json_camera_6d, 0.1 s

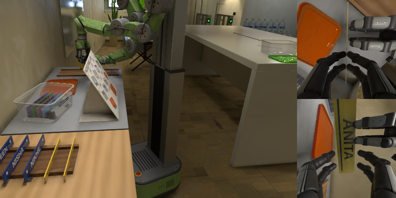R -466 -250 1577, -74 26 -63, 3 -91 -41, 55, tips 18 -36 146, 18 36 147, -18 36 146, -18 -36 147. L -436 -251 1507, -4 91 41, 74 -25 63, 0, tips 19 8 146, 18 -8 147, -18 -8 147, -18 8 147. Base. Camera 1410, 3 -91 -41
{"right": {"position": [-0.466, -0.250, 1.577], "rotation": [0.676, 0.322, -0.663, 0.030, -0.911, -0.411], "gripper": 0.055, "thumb": [0.018, -0.036, 0.146], "index": [0.018, 0.036, 0.147], "middle": [-0.018, 0.036, 0.146], "ring": [-0.018, -0.036, 0.147]}, "left": {"position": [-0.436, -0.251, 1.507], "rotation": [-0.676, -0.326, 0.661, 0.736, -0.253, 0.628], "gripper": 0.000, "thumb": [0.019, 0.008, 0.146], "index": [0.018, -0.008, 0.147], "middle": [-0.018, -0.008, 0.147], "ring": [-0.018, 0.008, 0.147]}, "base": [0.000, 0.000, 0.000]}

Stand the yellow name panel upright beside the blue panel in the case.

{"right": {"position": [-0.458, -0.253, 1.599], "rotation": [0.695, 0.299, -0.654, 0.001, -0.910, -0.414], "gripper": 0.047, "thumb": [0.018, -0.031, 0.146], "index": [0.018, 0.031, 0.147], "middle": [-0.018, 0.031, 0.146], "ring": [-0.018, -0.031, 0.147]}, "left": {"position": [-0.439, -0.252, 1.495], "rotation": [-0.669, -0.322, 0.669, 0.742, -0.241, 0.626], "gripper": 0.000, "thumb": [0.019, -0.003, 0.141], "index": [0.018, 0.008, 0.139], "middle": [-0.018, 0.009, 0.138], "ring": [-0.018, -0.009, 0.138]}, "base": [0.000, 0.000, 0.000]}
